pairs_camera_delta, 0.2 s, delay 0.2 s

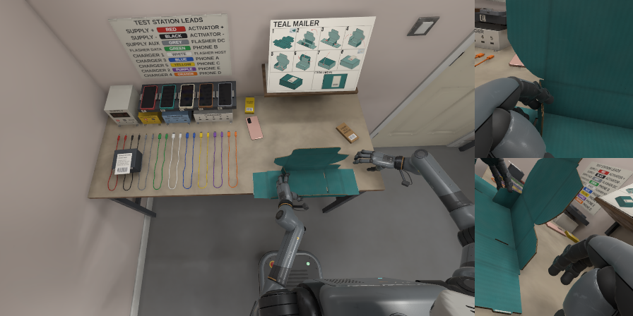R 627 35 1118, -30 22 93, -85 -50 -16, 70, tips 17 3 124, 28 90 125, 6 90 125, -16 90 121. L 276 142 1100, 60 -8 80, 48 83 -28, 96, tips 17 21 117, 30 -112 120, 6 -121 118, -18 -112 120. Base. Camera 1940, -3 -41 -91

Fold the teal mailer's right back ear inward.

R: position x=+1 y=-1 z=+2 rotation rx=+0.0 ry=+0.2 rz=+0.1 grip=-2 thumb thumb_x=+18 thumb_y=+12 thumb_z=+0 index index_x=+0 index_y=+9 index_z=-2 middle middle_x=+0 middle_y=+5 middle_z=+0 ring ring_x=+0 ring_y=+2 ring_z=+0 | L: position x=+0 y=+2 z=+3 rotation rx=-0.8 ry=+0.5 rz=+0.0 thumb thumb_x=+0 thumb_y=+0 thumb_z=+0 index index_x=+0 index_y=+0 index_z=+0 middle middle_x=+0 middle_y=+7 middle_z=+2 ring ring_x=+0 ring_y=+0 ring_z=+0 | base forward=+0 left=+0 turn_left=+0.0
